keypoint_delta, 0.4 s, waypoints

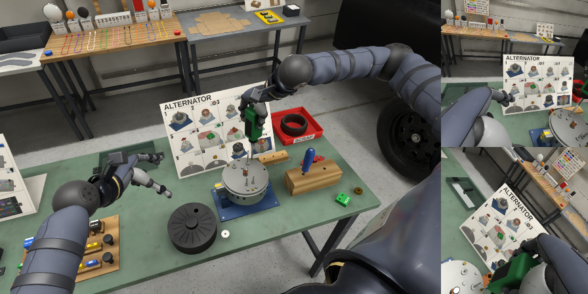R 73 485 575, -1 100 -2, -62 1 78, 36, tips 15 21 124, 21 72 125, 4 72 125, -13 71 121, -28 68 109. L -170 501 395, 65 71 26, 37 0 -93, 96, tips 15 12 123, 24 -106 124, 6 -106 125, -10 -40 66, -22 -39 59. Base. Camera 804, -3 71 70, 100 4 0

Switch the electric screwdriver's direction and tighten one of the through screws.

R500510502493500508511501486t504541484i499477493m501487496r501495499l500500500 L499501502500499500500499500t500499500i500500500m500499500r500500499l501501499 B500500500
